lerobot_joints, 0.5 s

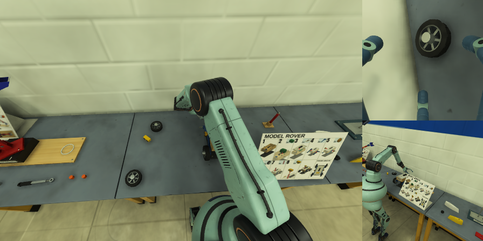R joints -17 57 81 -70 51 -56, 655 12 109, 39 -64 -66, -42 52 -74, 113, tips 0 -65 146, 56 32 147, -56 33 147. Torso joints 322. Base. Camera 44 204 767, 62 -4 -78, -7 -100 0
{"j1.pos": -16.9, "j2.pos": 56.6, "j3.pos": 81.2, "j4.pos": -70.5, "j5.pos": 51.4, "j6.pos": -56.2, "grip.pos": 80, "thumb_x.pos": 0.0, "thumb_y.pos": -64.9, "thumb_z.pos": 146.5, "index_x.pos": 56.3, "index_y.pos": 32.2, "index_z.pos": 146.8, "middle_x.pos": -55.6, "middle_y.pos": 32.6, "middle_z.pos": 147.2, "t1.pos": 322.1, "forward.pos": 0.0, "left.pos": 0.0, "turn_left.pos": 0.0}

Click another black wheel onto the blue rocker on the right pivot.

{"j1.pos": -12.1, "j2.pos": 61.8, "j3.pos": 74.9, "j4.pos": -70.9, "j5.pos": 48.9, "j6.pos": -53.0, "grip.pos": 80, "thumb_x.pos": 0.0, "thumb_y.pos": -65.0, "thumb_z.pos": 146.5, "index_x.pos": 56.3, "index_y.pos": 32.1, "index_z.pos": 146.9, "middle_x.pos": -55.9, "middle_y.pos": 32.7, "middle_z.pos": 147.1, "t1.pos": 322.1, "forward.pos": 0.1, "left.pos": 0.0, "turn_left.pos": 0.0}
